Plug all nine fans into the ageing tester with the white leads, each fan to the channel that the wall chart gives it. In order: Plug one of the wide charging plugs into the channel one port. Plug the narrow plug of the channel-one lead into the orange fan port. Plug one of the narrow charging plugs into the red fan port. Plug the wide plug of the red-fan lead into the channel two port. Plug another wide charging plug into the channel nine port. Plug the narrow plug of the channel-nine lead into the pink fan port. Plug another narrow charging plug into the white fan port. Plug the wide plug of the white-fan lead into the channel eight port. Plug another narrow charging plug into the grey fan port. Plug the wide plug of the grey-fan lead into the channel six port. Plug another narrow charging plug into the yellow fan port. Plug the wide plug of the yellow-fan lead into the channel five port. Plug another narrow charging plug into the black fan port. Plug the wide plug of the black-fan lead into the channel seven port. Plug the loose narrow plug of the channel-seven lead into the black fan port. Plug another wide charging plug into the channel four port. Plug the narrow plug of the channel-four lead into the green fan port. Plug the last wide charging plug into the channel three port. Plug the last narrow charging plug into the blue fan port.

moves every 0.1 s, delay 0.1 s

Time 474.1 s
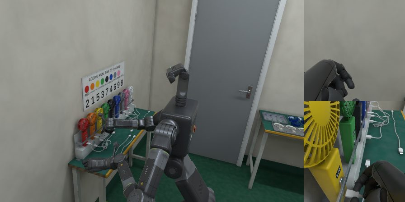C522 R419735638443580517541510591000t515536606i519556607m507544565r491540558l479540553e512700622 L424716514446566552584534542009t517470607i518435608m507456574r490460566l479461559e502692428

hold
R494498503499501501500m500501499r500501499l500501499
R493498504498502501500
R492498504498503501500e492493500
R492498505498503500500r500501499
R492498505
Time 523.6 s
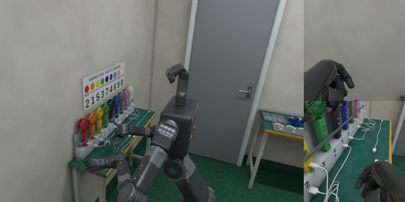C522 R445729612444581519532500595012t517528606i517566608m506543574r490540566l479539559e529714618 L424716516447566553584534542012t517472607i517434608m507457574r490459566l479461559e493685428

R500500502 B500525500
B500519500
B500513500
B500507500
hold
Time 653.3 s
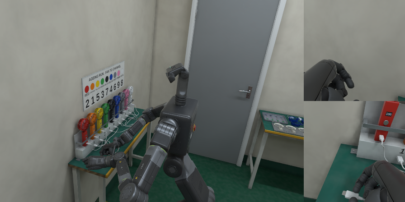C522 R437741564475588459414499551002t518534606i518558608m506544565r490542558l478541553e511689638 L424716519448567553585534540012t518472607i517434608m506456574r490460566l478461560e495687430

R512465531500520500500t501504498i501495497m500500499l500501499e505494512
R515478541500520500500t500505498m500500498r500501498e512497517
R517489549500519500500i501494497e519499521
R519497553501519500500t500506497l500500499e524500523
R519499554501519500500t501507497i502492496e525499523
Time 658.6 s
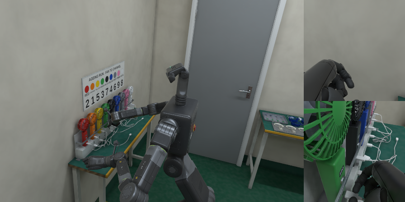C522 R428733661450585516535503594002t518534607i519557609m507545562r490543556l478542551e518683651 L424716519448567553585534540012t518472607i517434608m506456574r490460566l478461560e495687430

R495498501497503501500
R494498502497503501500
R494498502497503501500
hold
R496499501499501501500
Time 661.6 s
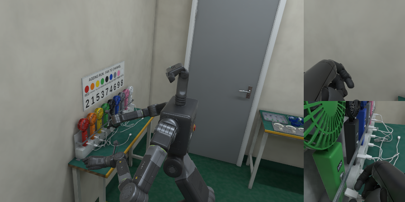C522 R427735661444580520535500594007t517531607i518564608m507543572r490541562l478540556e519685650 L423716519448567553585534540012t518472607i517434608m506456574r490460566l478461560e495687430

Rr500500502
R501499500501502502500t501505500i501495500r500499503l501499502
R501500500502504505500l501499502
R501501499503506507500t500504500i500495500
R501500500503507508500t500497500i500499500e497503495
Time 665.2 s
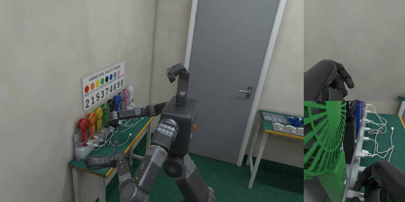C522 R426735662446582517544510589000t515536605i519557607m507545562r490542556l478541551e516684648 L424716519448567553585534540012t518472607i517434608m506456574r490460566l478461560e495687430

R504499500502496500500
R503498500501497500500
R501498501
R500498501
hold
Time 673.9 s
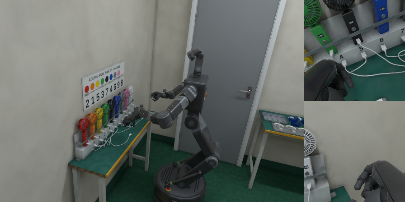C522 R516716786426566490458466584009t517530606i518564608m506543574r490540566l479539559e616671822 L470729659507596527597500474012t518472607i517434608m506456574r490460566l478461560e534666576

L500506501
L500516501
L500531500
L500540500
L499536500
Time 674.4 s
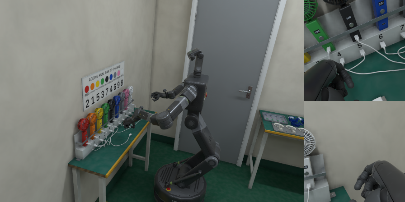C522 R516716786426566490458466584009t517530606i518564608m506543574r490540566l479539559e616671822 L470735660507596527597500474012t518472607i517434608m506456574r490460566l478461560e534669577

L500524501
L500511501
hold
L500500500
hold
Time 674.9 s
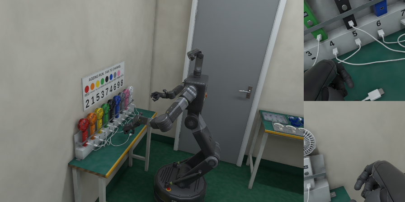C522 R516716786426566490458466584009t517530606i518564608m507543574r490540566l479539559e616671822 L470747660507596527597500474012t518472607i517434608m506456574r490460566l478461560e534675580

hold
L501503503
L502508508
L503513513500501500500
L504516515
L503515512500501500500
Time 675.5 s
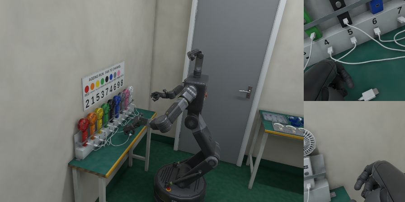C522 R516716786426566490458466584009t517530606i518564608m507543574r490540566l479539559e616671822 L471751663507596527596500474012t518472607i517434608m506456574r490460566l478461560e533678582

L502511507
L501509504
L501508502
L500508502
L500507501
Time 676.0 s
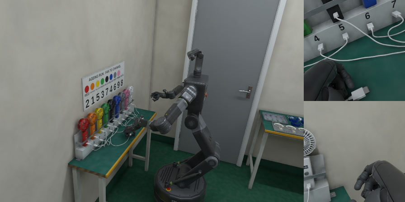C522 R516716786426566490458466584009t517530606i518564608m506543574r490540566l479539559e616671822 L471756666508596527596500473012t518472607i517434608m506456574r490460566l478461560e533682585

L501504501
L501502500
hold
hold
Lt500496500i500505500
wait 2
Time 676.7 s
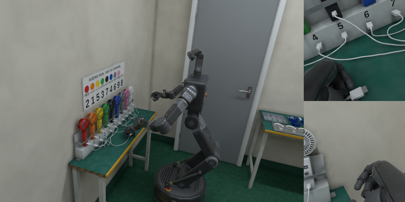C522 R516716786426566490458466584009t517530606i518564608m507543574r490540566l479539559e616671822 L471757667508596527596500473010t518471606i518436608m506457574r490460566l478461560e533683586

Li501505500
Lt500498500
Li501505500
Lt500501500i500501500
Lt500498499i500503498m500500499r500500498l501500498
Lt500495498i500505497m501500497r500500497l501500497
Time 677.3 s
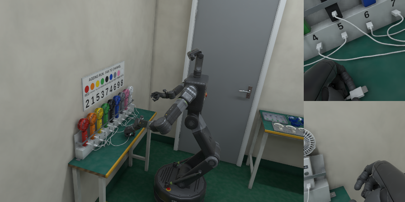C522 R516716786426566490458466584009t517530606i518564608m507543574r490540566l479539559e616671822 L471757667507596527596500473005t518469606i519440608m506457574r490460566l478461560e533684586

Lt501494498i501505497
L501498499t500494498i501507498m500500497r500500497l501500497
L500493499i501507497m500500497r500500497
L499488499t500495498i501506497m500500497l501500498
L499484498500499500500t500497499i501504498m500500497r500500497l500500498
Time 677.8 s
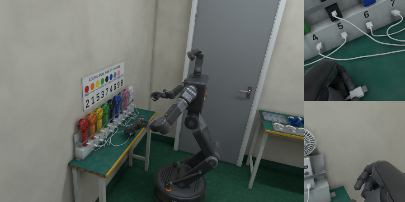C522 R516716786426566490458466584009t517530606i518564608m506543574r490540566l479539559e616671822 L472757667508596527596500473004t518467606i518440608m506457570r490460562l479461556e533683586

L499485495501496501500t500498499m500500497l500500498
L498487493502491502500r500499498l500499499
L498490490503485502500m500499499l500499499e508500494
L497491487504482502500r500498500
L496492485504481503500
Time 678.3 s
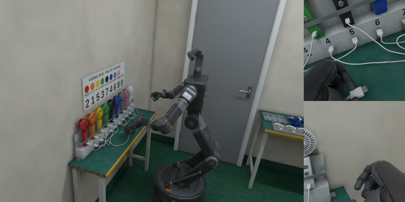C522 R516716786426566490458466584009t517530606i518564608m506543574r490540566l479539559e616671822 L471750664502596530599502485004t518467606i518440608m506456566r490460559l479460553e535681583

L495495484504481503500
L495496485504481503500
L496498486504480503500r500500499l500499500
L496499487504480503500
L496499486504481502500
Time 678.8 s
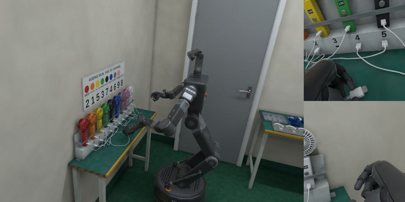C522 R516716786426566490458466584009t517530606i518564608m507543574r490540566l479539559e616671822 L468748656487593535598507519004t518467606i518440608m506456566r490458559l479460553e541684581

L495499485504481502500
L494500486504480503500e504510505
L491500489504481503500
L489500490503481503500
L486500491504480503500
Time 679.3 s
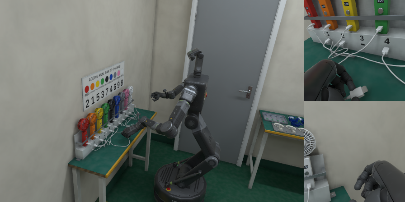C522 R516716786426566490458466584009t517530606i518564608m507543574r490540566l479539559e616671822 L464747650471589535586509551004t518467606i518440608m506456566r490458558l478459553e544689583

L482500492504480503500
L477500494504480503500
L474500497504481503500
L472500499504481503500
L473500500503481502500e484513533
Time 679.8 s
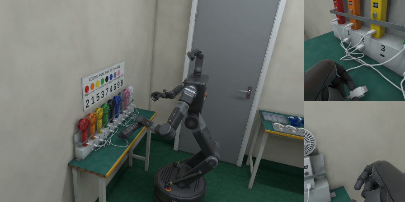C522 R516716786426566490458466584009t517530606i518564608m506543574r490540566l479539559e616671822 L454747646455585528563507577004t518467606i518440608m506456566r490458558l478459553e542699593

L473501501503482502500e483510532
L473502500503485502500e483507530
L473504499503488502500e484505529
L471505498502489502500e483502530
L473507499502490502500e483500528
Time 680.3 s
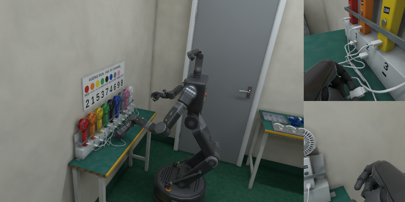C522 R516716786426566490458466584009t517530606i518564608m507543574r490540566l479539559e616671822 L439749645446582519539504592004t518467606i518440608m506456566r490458558l478459553e534703608

L477506499501492501500t500496498i501505498m500500499
L485503499501495501500t500495498i501506497m500500498r500499499l500500499
L494501499i501507497r499499498
Lt500497499i500505498
Lr499500500
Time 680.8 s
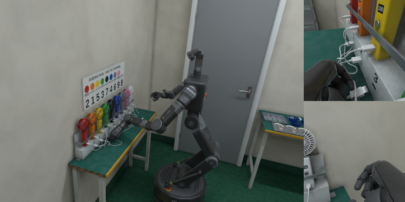C522 R516716787426566490458466584009t517530606i518564608m506543574r490540566l479539559e616671822 L429751645442580514528503596004t518467606i518440608m506456564r490458557l478459552e528703618

Lm500500501r500500501l501500501
hold
Lm500500502
L498499500500501500500i501504498r500501501
L494499500500503500500t500498499m500500502l500501501
L492498500500503500500r500501502
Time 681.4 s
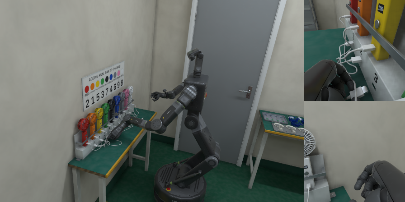C522 R516716786426566490458466584009t517530606i518564608m506543574r490540566l479539559e616671822 L429751645442580515528503596004t518467606i518440608m506456566r490458558l479459553e528703618

L492499500500503500500l500501501
L495499501m500500501l501500501
hold
hold
hold
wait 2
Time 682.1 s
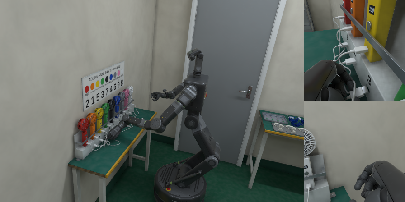C522 R516716786426566490458466584009t517530606i518564608m507543574r490540566l479539559e616671822 L426751645443580517532503595004t518467606i518440608m506456568r490459560l479460554e527702619

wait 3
L499499500
hold
L499499500
L500497500
L500495500
L500492500
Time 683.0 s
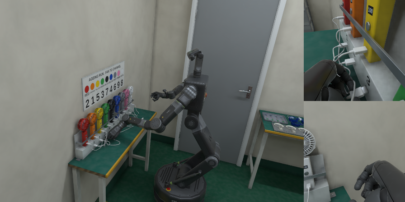C522 R516716786426566490458466584009t517530606i518564608m506543574r490540566l479539559e616671822 L426751646443580517532503595004t518467606i518440608m506456568r490459560l479460554e527702619

L500492500
hold
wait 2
Lt500497499
Lt500494497i501507496
L499499500501499500500t501491496i502510495m500500498r500499498l500499499
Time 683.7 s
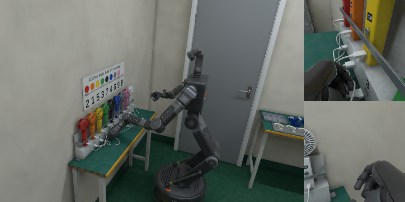C522 R516716786426566490458466584009t517530606i518564608m506543574r490540566l479539559e616671822 L426749646443580517532503595004t518467606i518440608m506456568r490459560l479460554e527702619

L498499501502498499500m500500497l500499498
L497499501503498499500r500499497
L496499502503498499500t502488494i502512493m500499497l500499498
L495499502504497499500t502487493i502514492r500499498
L495499502503497499500t502485492i502516490
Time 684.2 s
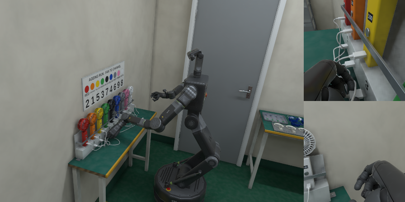C522 R516716786426566490458466584009t517530606i518564608m506543574r490540566l479539559e616671822 L425749646444581518529499596004t517467606i519440608m506455564r490458557l478459552e526701620

Lt503483491i502518489
L496499502501500500500t504482490i503519487
Lt505481489i504521486
hold
hold
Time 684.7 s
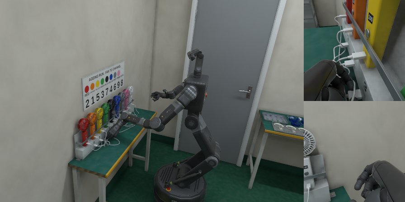C522 R516716786426566490458466584009t517530606i518564608m507543574r490540566l479539559e616671822 L424749646444580519526496596004t515466606i518440609m506455563r490457556l478458551e525701621

L496499502500499500500
L495499503500498500500
L494499504500498500500
L493499504500498500500
L492499504500498501500
